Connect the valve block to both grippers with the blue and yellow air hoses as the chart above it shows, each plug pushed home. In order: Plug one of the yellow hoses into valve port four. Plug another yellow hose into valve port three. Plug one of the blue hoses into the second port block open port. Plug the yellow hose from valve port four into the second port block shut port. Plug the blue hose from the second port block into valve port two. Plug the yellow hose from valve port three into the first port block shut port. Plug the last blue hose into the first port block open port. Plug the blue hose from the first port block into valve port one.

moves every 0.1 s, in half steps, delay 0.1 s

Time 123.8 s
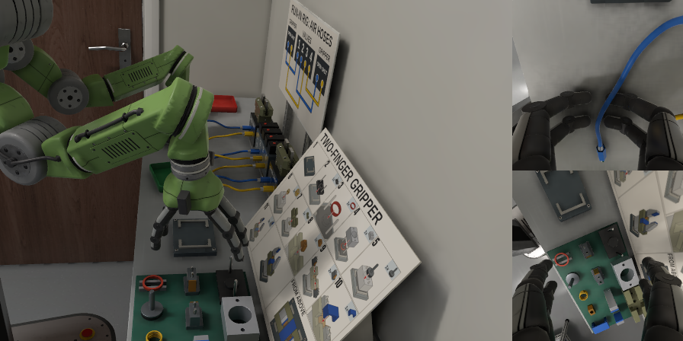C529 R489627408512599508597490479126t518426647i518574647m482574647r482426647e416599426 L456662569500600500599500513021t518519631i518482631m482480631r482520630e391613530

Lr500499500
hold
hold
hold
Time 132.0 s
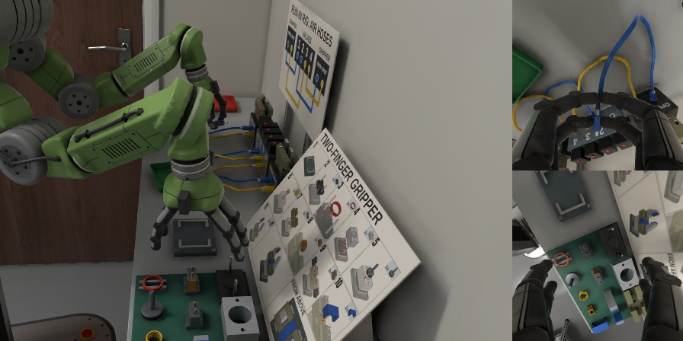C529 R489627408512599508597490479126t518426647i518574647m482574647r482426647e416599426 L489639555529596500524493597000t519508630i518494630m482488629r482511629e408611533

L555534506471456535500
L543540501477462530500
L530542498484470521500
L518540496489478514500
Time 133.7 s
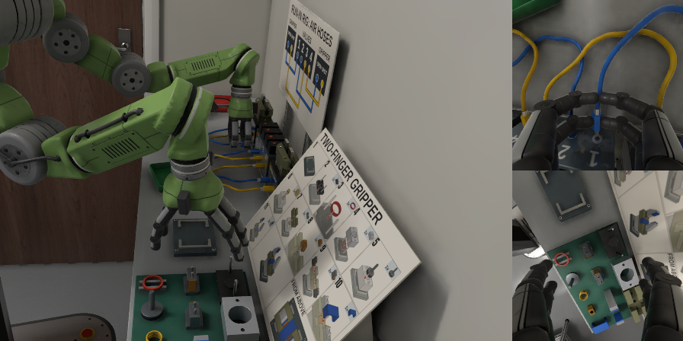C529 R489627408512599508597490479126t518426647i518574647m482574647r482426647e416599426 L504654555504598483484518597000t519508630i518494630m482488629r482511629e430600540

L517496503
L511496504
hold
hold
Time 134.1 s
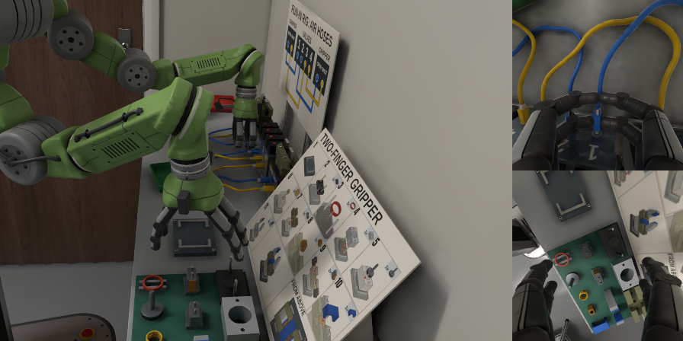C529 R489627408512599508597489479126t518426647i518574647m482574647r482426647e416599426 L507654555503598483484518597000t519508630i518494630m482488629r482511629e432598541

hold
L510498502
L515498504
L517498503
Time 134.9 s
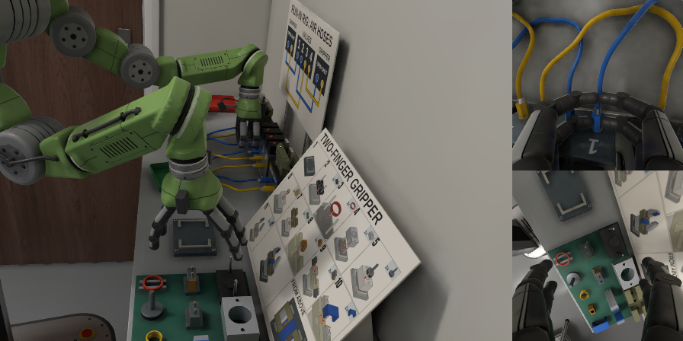C529 R488627408513599508597489479126t518426647i518574647m482574647r482426647e416599426 L509654556504598482483518597000t519508630i518494630m482488629r482511629e435595542

hold
hold
L508498503
L501498502
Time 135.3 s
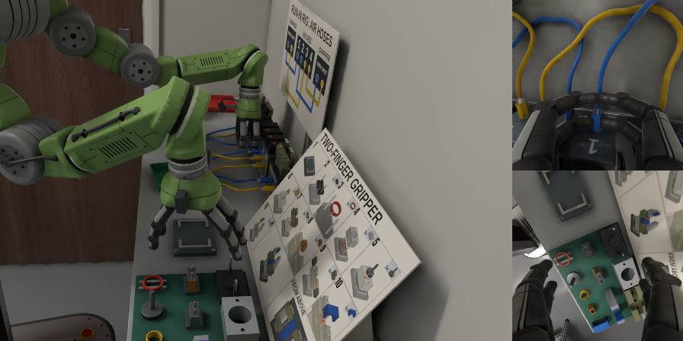C529 R488627408513599508597489479126t518426647i518574647m482574647r482426647e416599426 L509654556504598482484518597000t519508630i518494630m482488629r482511629e435596542

L497498499
L495498498
L495498498
L495498498
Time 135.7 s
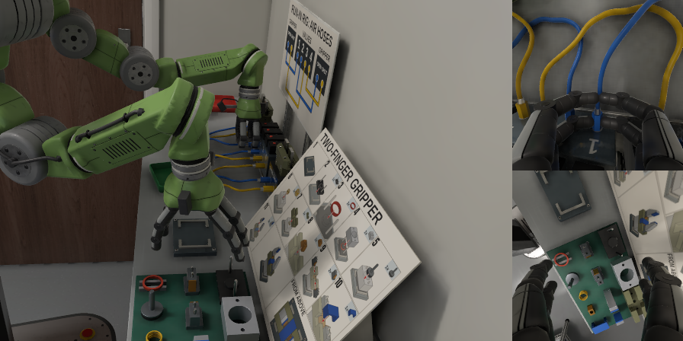C529 R489628408512599508597490479126t518426647i518574647m482574647r482426647e416599426 L509654556504598483484518597000t519508630i518494630m482489629r482511630e434597541

hold
L495498498
Li500527478
Lt500488490i500519485m500520486r500480486
L497498499t500500497i500502496m500505496r500495496
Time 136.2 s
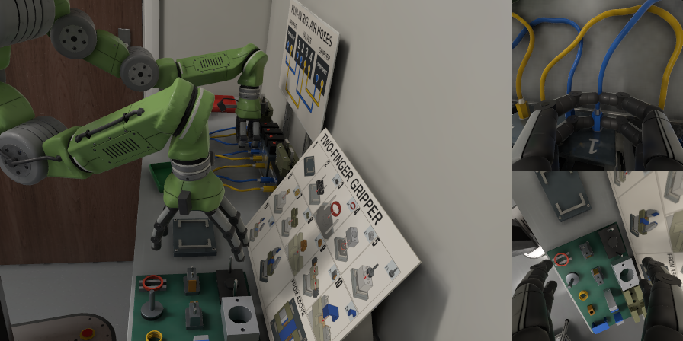C529 R489627408512599508597490479126t518426647i518574647m482574647r482426647e415599426 L509653556504598483484518597000t519508630i518494630m482489630r482511630e434597541

Lt500510500i500488500m500494500r500506500
Lt500511501i500486501m500492501r500508501
Lt500510501i500486501m500491502r500509501
L500500500t500504500i500494501m500495501r500505501
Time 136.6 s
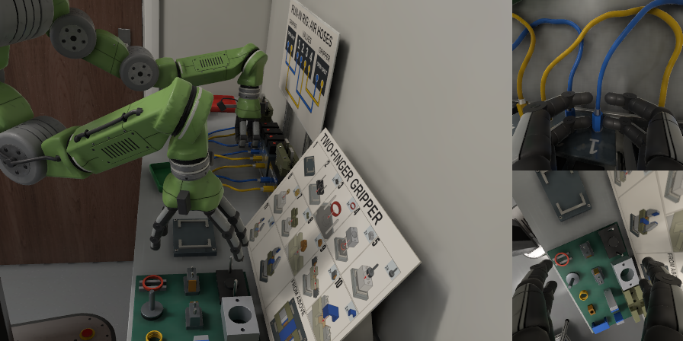C529 R489627408512599508597490479126t518426647i518574647m482574647r482426647e415599426 L509653556504598483484518597021t519519630i518482630m482482630r482518630e434597541

Lt500500501i500499500m500499500r500501500
Lt500499500m500501500r500499500
L496494500t500502500i500498500m500498500r500502500
L486472503501500497500t500508500i500492500m500492500r500508500
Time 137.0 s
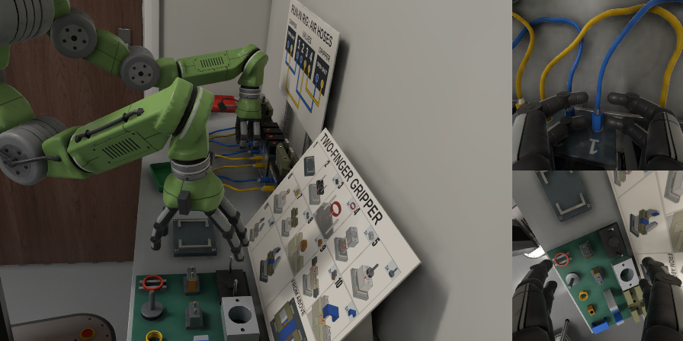C529 R489627408512599508597490479126t518426647i518574647m482574647r482426647e415599426 L509653556504598483484518597023t519520630i518480630m482480630r482520630e434597541

L473450504504500494500t500511501i500489500m500489500r500511500
L453430504514498479500
L433422500524496463500
L416422493530496453500
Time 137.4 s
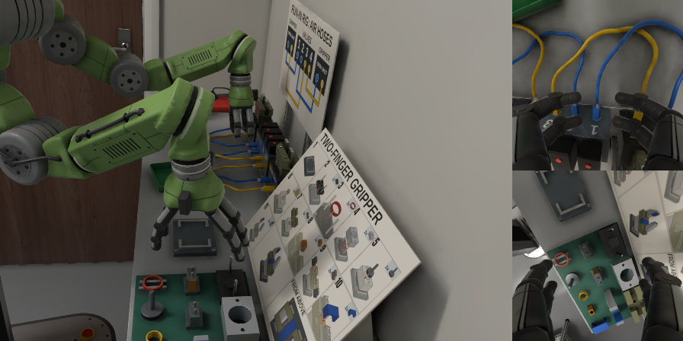C529 R489628408512599508597490479126t518426647i518574647m482574647r482426647e415599426 L501641557519598492485511598044t519531631i518470630m482470630r482530630e421605537

L408426490533494450500t500500499
L414438489529496454500
L428452491524496463500
L450466494517498476500
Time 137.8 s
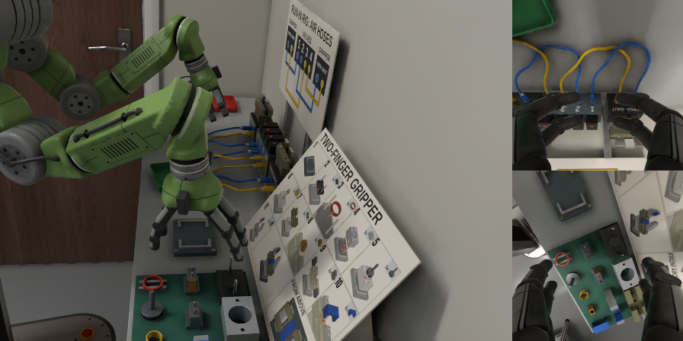C529 R489627408512599508597490479126t518426647i518574647m482574647r482426647e416599426 L485627555549586513482495598045t519531630i518469630m482470630r482531630e395617527

L464476496511498486500
L481486498505500493500
L491496500501500497500
hold
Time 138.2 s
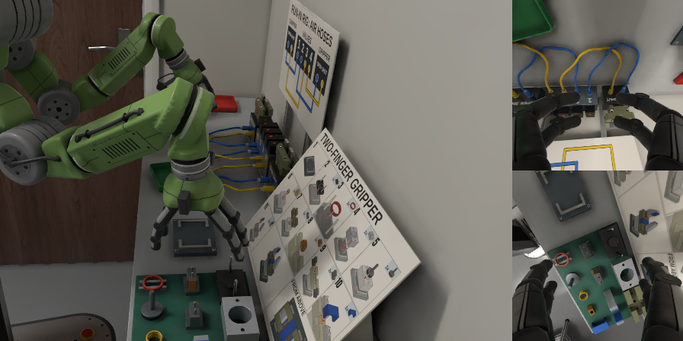C529 R489627408512599508597490479126t518426647i518574647m482574647r482426647e416599426 L481624555555582517481492598045t519531630i518469630m482470630r482531630e388619525

hold
L497498499
hold
hold
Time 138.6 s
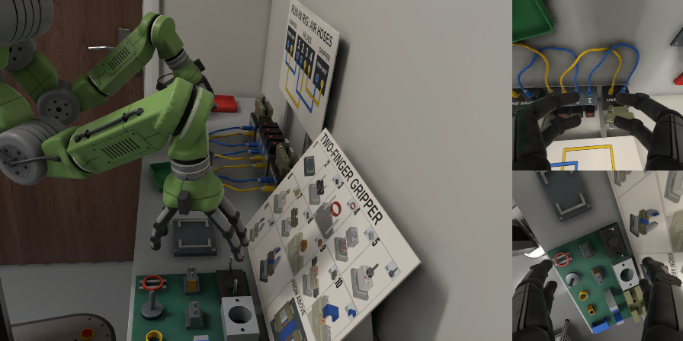C529 R489627408512599508597490479126t518426647i518574647m482574647r482426647e416599426 L481624555555582517481492598045t519531630i518469630m482470630r482531630e388619525

hold
hold
hold
hold
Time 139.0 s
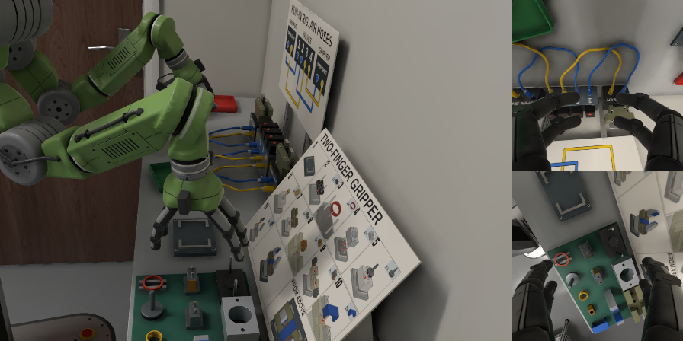C529 R489627408512599508597490479126t518426647i518574647m482574647r482426647e416599426 L481624555555582517481492598045t519531630i518469630m482470630r482531630e388619525

done
